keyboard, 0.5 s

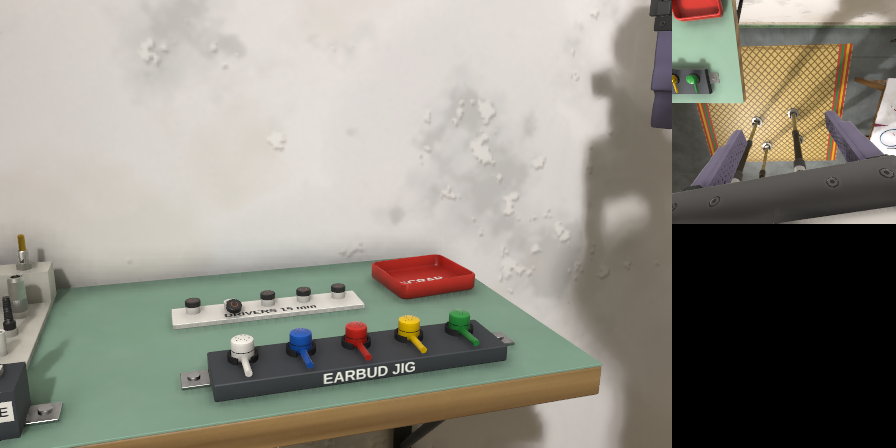R 304 42 526, 0 100 0, 87 0 49, 92. Camera 240, 0 25 97, 100 0 0

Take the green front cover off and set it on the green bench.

> a98 f21 s10 e5 x39
